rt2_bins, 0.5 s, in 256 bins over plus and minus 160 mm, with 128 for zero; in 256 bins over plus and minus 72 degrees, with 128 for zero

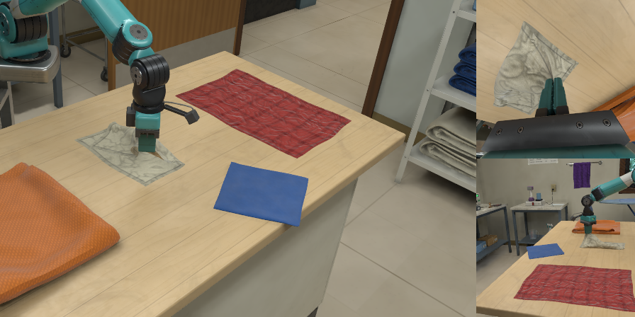R 592 -527 80, 0 0 -100, 2 -100 0, 1. Camera 630 -1671 823, 13 82 -55, 99 -8 12

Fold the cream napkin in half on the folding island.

0 125 103 92 128 128 128 255
